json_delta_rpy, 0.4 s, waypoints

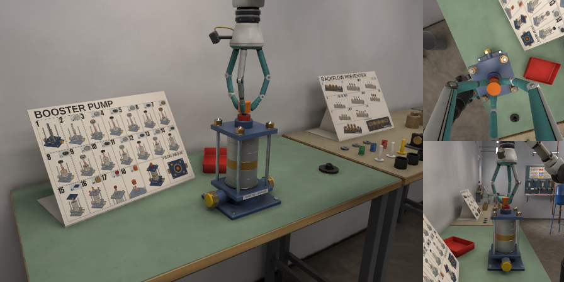R 487 210 271, 0 0 -100, 58 -82 0, 26, tips 0 -18 199, 17 10 199, -17 10 199. Camera -149 811 458, 75 -58 -31, -61 -79 1

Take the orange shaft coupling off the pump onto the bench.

{"arm": {"position": {"x": 0.7, "y": 0.2, "z": 7.0}, "grip": 0.06, "thumb": {"thumb_x": 0.0, "thumb_y": 28.3, "thumb_z": -11.4}, "index": {"index_x": -36.3, "index_y": -20.4, "index_z": -18.3}, "middle": {"middle_x": 35.2, "middle_y": -21.2, "middle_z": -18.3}}}
